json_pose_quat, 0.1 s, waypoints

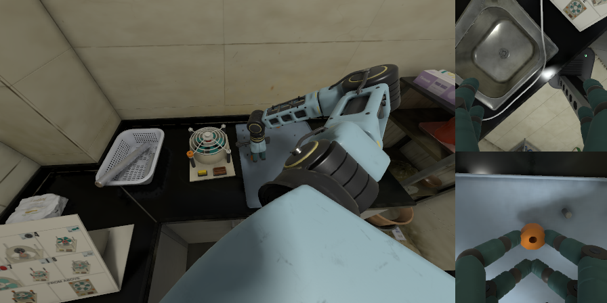R 292 -480 44, -10 -11 -99, 74 -67 0, 19, tips 18 -16 130, 19 20 131, -19 6 127, -19 -5 127. L 231 391 369, 0 0 -100, 0 -100 0, 112, tips 19 66 131, 19 -66 131, -19 -66 131, -19 66 131. Base. Head -48 51. Camera 102 -57 637, 42 -46 -78, -74 -67 0
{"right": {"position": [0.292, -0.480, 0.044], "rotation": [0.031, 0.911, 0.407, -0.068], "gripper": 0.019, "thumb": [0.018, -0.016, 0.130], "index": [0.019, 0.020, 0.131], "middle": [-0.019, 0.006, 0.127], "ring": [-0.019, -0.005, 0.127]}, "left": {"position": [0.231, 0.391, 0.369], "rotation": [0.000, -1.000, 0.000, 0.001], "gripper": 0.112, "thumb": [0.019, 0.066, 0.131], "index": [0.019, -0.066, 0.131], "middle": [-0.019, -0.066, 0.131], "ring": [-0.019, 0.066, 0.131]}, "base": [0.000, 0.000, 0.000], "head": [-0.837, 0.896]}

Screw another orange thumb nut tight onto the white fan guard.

{"right": {"position": [0.301, -0.469, 0.069], "rotation": [0.043, 0.818, 0.570, -0.062], "gripper": 0.005, "thumb": [0.018, 0.003, 0.122], "index": [0.019, -0.011, 0.116], "middle": [-0.019, -0.009, 0.118], "ring": [-0.019, 0.011, 0.118]}, "head": [-0.830, 0.896]}
